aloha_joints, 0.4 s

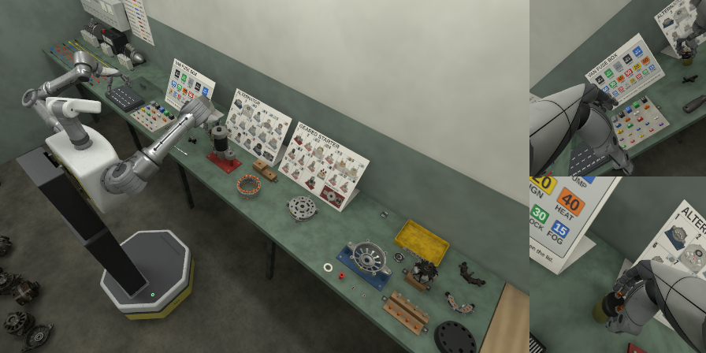R joints 107 21 -117 70 -98 45 -96, 718 44 67, 0 0 -100, 100 -3 0, 50, tips 13 17 134, 25 84 136, 6 83 136, -10 44 69. L joints -10 85 43 138 87 -89 43, 432 457 305, 0 0 -100, -100 0 0, 104, tips 9 10 133, 25 -112 135, 6 -113 135, -11 -113 131. Torso joints 705. Base. Camera -121 -1107 1254, 50 43 -76, 67 -74 2
[-0.169, 1.486, 0.757, 2.413, 1.510, -1.552, 0.744, 1.00, 0.009, 0.010, 0.133, 0.025, -0.112, 0.135, 0.006, -0.113, 0.135, -0.011, -0.113, 0.131, 1.872, 0.374, -2.037, 1.223, -1.712, 0.789, -1.681, 0.49, 0.013, 0.017, 0.134, 0.025, 0.084, 0.136, 0.006, 0.083, 0.136, -0.010, 0.044, 0.069, 0.705, 0.000, 0.000, 0.000]

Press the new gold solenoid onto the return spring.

[-0.170, 1.486, 0.757, 2.413, 1.511, -1.553, 0.744, 1.00, 0.009, 0.010, 0.133, 0.025, -0.112, 0.135, 0.006, -0.113, 0.135, -0.011, -0.113, 0.131, 1.882, 0.384, -2.032, 1.231, -1.703, 0.796, -1.689, 0.47, 0.013, 0.017, 0.134, 0.025, 0.083, 0.136, 0.006, 0.083, 0.136, -0.011, 0.043, 0.071, 0.705, 0.000, 0.000, 0.000]
